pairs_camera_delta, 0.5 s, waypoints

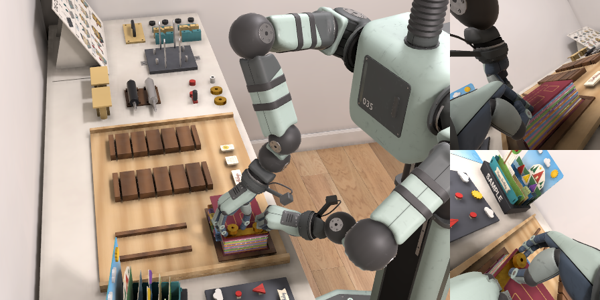R 19 180 1419, -1 79 61, -95 19 -26, 31, tips 13 17 104, 20 61 105, 5 61 105, -8 34 55. L 91 171 1457, -47 32 83, 84 45 30, 0, tips 18 -37 68, 14 -43 105, 5 -36 63, -8 -34 56. Base. Camera 1087, 1 -80 -60

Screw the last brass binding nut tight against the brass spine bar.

R: position x=-1 y=-1 z=+2 rotation rx=+0.4 ry=-31.6 rz=-24.0 grip=+1 thumb thumb_x=+0 thumb_y=+0 thumb_z=+0 index index_x=+0 index_y=-1 index_z=+0 middle middle_x=+0 middle_y=+0 middle_z=+0 ring ring_x=+0 ring_y=+0 ring_z=+0 | L: position x=-1 y=+0 z=+1 rotation rx=-0.1 ry=+0.0 rz=-0.1 thumb thumb_x=+1 thumb_y=+0 thumb_z=+0 index index_x=-1 index_y=-5 index_z=+1 middle middle_x=+0 middle_y=+0 middle_z=+0 ring ring_x=+0 ring_y=+0 ring_z=-1 | base forward=+0 left=+0 turn_left=+0.0
